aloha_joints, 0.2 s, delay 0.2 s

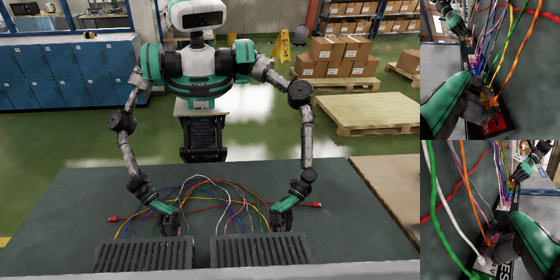R joints 40 31 -50 69 -95 32 74, 618 -119 45, 72 4 -70, -5 100 0, 6, tips 17 32 124, 16 61 126, 7 45 63, -10 43 56, -22 42 51. L joints 76 45 -115 57 3 30 18, 624 277 45, 69 -2 -72, 1 100 -1, 7, tips 16 -30 124, 16 -59 124, 7 -45 63, -10 -43 56, -22 -42 51. Torso joints 337. Base. Camera 1079 38 795, -81 0 -59, 2 100 -3
[1.327, 0.783, -2.001, 0.992, 0.054, 0.530, 0.314, 0.08, 0.016, -0.030, 0.124, 0.016, -0.059, 0.124, 0.007, -0.045, 0.063, -0.010, -0.043, 0.056, -0.022, -0.042, 0.051, 0.702, 0.536, -0.872, 1.206, -1.654, 0.565, 1.291, 0.06, 0.017, 0.032, 0.124, 0.016, 0.061, 0.126, 0.007, 0.045, 0.063, -0.010, 0.043, 0.056, -0.022, 0.042, 0.051, 0.337, 0.000, 0.000, 0.000]

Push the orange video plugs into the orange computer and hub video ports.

[1.311, 0.743, -1.993, 0.906, 0.053, 0.600, 0.318, 0.00, 0.019, -0.063, 0.109, 0.022, -0.030, 0.109, 0.007, -0.045, 0.063, -0.010, -0.043, 0.056, -0.022, -0.042, 0.051, 0.730, 0.517, -0.878, 1.159, -1.642, 0.601, 1.232, 0.00, 0.019, 0.065, 0.109, 0.022, 0.026, 0.108, 0.007, 0.045, 0.063, -0.010, 0.043, 0.056, -0.021, 0.042, 0.050, 0.337, 0.000, 0.000, 0.000]
